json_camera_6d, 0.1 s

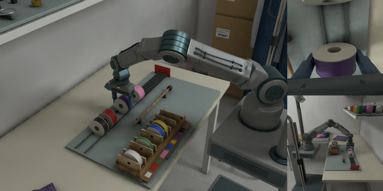R -99 41 1418, 1 82 57, -85 -29 44, 79. Base. Camera 897, -2 -82 -57
{"arm": {"position": [-0.099, 0.041, 1.418], "rotation": [-0.527, 0.487, -0.696, -0.849, -0.288, 0.442], "gripper": 0.079}, "base": [0.000, 0.000, 0.000]}

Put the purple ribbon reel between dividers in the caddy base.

{"arm": {"position": [-0.085, 0.026, 1.393], "rotation": [-0.528, 0.487, -0.696, -0.849, -0.289, 0.442], "gripper": 0.070}, "base": [0.000, 0.000, 0.000]}
